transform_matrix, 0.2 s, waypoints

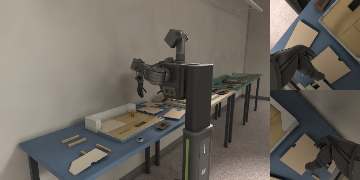R 533 -87 135, -70 -11 -71, 70 11 -71, 61, tips 13 3 105, 17 76 106, 4 76 105, -10 77 102, -23 78 91. L 346 -114 137, 79 11 -60, 60 10 80, 62, tips 13 -2 105, 17 -76 105, 4 -77 105, -11 -77 102, -24 -79 90. Base. Camera -802 1092 527, 76 -62 -19, -63 -78 -2
right matrix: -0.158 0.696 -0.700 0.533 0.987 0.114 -0.109 -0.087 0.004 -0.709 -0.705 0.135; gripper: 0.061; thumb: 0.013 0.003 0.105; index: 0.017 0.076 0.106; middle: 0.004 0.076 0.105; ring: -0.010 0.077 0.102; little: -0.023 0.078 0.091
left matrix: -0.145 0.597 0.789 0.346 0.989 0.098 0.108 -0.114 -0.012 0.797 -0.604 0.137; gripper: 0.062; thumb: 0.013 -0.002 0.105; index: 0.017 -0.076 0.105; middle: 0.004 -0.077 0.105; ring: -0.011 -0.077 0.102; little: -0.024 -0.079 0.090
base: 0.000 0.000 0.000

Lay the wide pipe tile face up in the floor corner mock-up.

right matrix: -0.159 0.696 -0.700 0.531 0.987 0.111 -0.113 -0.081 -0.001 -0.709 -0.705 0.136; thumb: 0.013 0.002 0.105; index: 0.018 0.077 0.106; middle: 0.003 0.076 0.105; little: -0.023 0.079 0.091
left matrix: -0.144 0.597 0.789 0.345 0.989 0.101 0.105 -0.109 -0.018 0.796 -0.605 0.139; ring: -0.011 -0.076 0.102
base: -0.001 0.001 0.001
